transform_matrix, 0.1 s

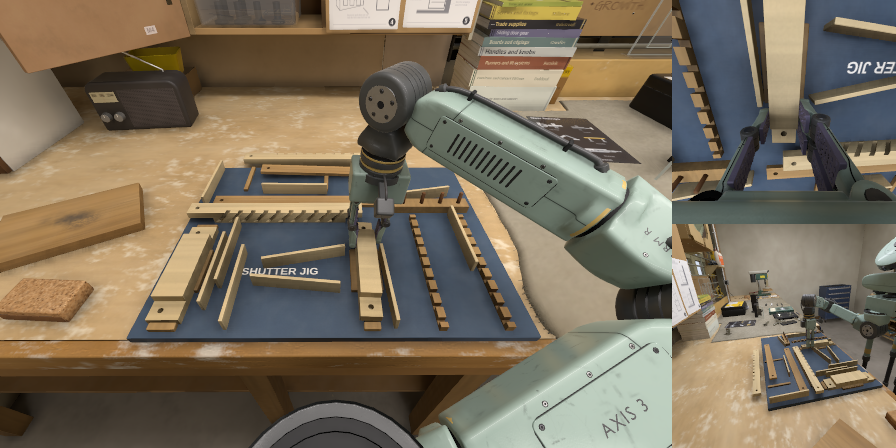R 604 -54 56, 2 7 -100, 0 100 7, 33. Base. Head 0 44. Camera 238 0 431, 72 0 -69, 0 -100 0
matrix: -1.000 -0.003 0.023 0.604 -0.002 0.997 0.074 -0.054 -0.024 0.074 -0.997 0.056; gripper: 0.033
base: 0.000 0.000 0.000
head: 0.001 0.767

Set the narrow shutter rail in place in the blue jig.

matrix: -1.000 -0.002 0.019 0.602 -0.001 0.998 0.065 -0.056 -0.019 0.065 -0.998 0.054; gripper: 0.021
head: 0.002 0.767
